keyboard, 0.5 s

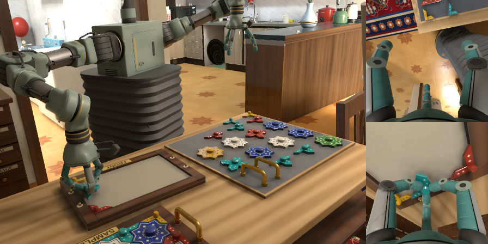R -290 468 778, 0 100 0, -45 0 -89, 15, tips 0 -17 132, 12 7 131, -14 7 131. L 227 207 1468, 0 100 0, -53 0 -85, 142, tips 0 82 147, 71 -41 147, -71 -41 147. Base. Camera 507, -2 34 94, 100 6 0

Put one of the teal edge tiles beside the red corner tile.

R> d1 f10 s1 x15
